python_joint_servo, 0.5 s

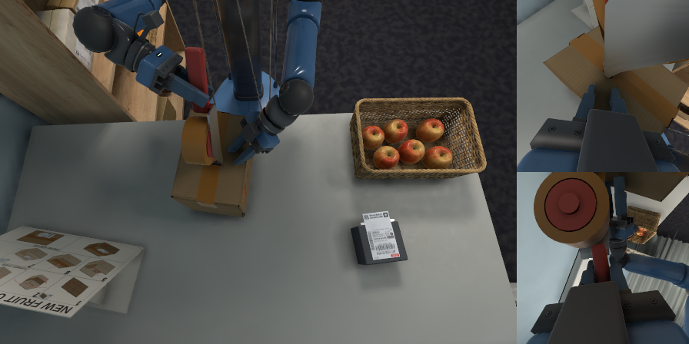R joints 2 1 122 57 -86 95, 496 -44 395, 39 82 -42, -84 14 -52, 26. L joints -9 10 89 39 -72 -60, 560 5 212, 31 -65 -69, -90 -43 -1, 30. Torso joints 824. Base. Camera 820 75 879, -30 -2 -95, 3 100 -3
right.servo_j([0.035, 0.021, 2.126, 0.988, -1.496, 1.654])
right.gripper.move(0.026)
left.servo_j([-0.156, 0.168, 1.546, 0.679, -1.259, -1.039])
left.gripper.move(0.030)
torso.move(0.824)
base.move(0.000, 0.000, 0.000)

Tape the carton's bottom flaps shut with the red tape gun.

right.servo_j([-0.056, -0.418, 2.387, 0.975, -1.235, 1.374])
right.gripper.move(0.000)
left.servo_j([-0.163, 0.170, 1.518, 0.664, -1.249, -1.040])
torso.move(0.823)
